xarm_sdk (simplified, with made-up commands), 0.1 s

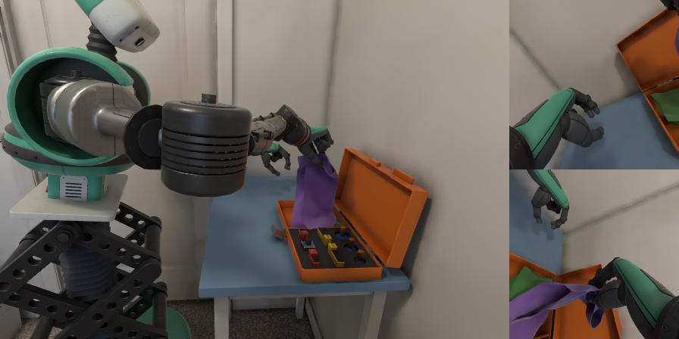R 598 -110 957, 60 -3 -80, 52 78 36, 0, tips 14 36 126, 24 48 125, 7 49 126, -10 41 60, -21 40 54. L 582 121 865, 53 -7 -84, -85 -4 -53, 25, tips 15 -27 124, 24 -66 126, 7 -67 125, -10 -40 66, -21 -39 60. Base. Camera 196 -760 1175, 29 90 -31, 95 -30 3
right.set_servo_cartesian([598.5, -109.7, 957.3, 155.6, 28.9, 133.9])
right.set_gripper_position(0)
right.move_thumb(14.3, 35.9, 125.5)
right.move_index(24.1, 48.3, 125.1)
right.move_middle(7.1, 49.2, 126.4)
right.move_ring(-9.9, 41.3, 60.2)
right.move_little(-21.1, 40.2, 54.3)
left.set_servo_cartesian([582.0, 120.9, 864.5, -147.8, -4.8, -90.3])
left.set_gripper_position(219)
left.move_thumb(15.1, -26.8, 124.2)
left.move_index(23.9, -66.5, 125.6)
left.move_middle(6.6, -66.7, 125.5)
left.move_ring(-9.8, -39.8, 65.9)
left.move_little(-21.1, -38.7, 60.0)
base.move(0.0, 0.0, 0.0)

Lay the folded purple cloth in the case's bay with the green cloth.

right.set_servo_cartesian([601.0, -97.1, 949.8, 156.9, 29.1, 135.0])
right.move_thumb(15.1, 46.0, 122.6)
right.move_index(22.8, 44.0, 123.1)
right.move_middle(5.7, 43.8, 124.3)
right.move_ring(-10.0, 41.4, 60.4)
right.move_little(-20.8, 41.0, 53.5)
left.set_gripper_position(222)
left.move_thumb(14.9, -26.2, 124.5)
left.move_index(23.5, -67.2, 126.0)
left.move_ring(-9.9, -39.8, 65.7)
left.move_little(-20.8, -38.7, 60.0)
base.move(0.1, 0.0, 0.0)
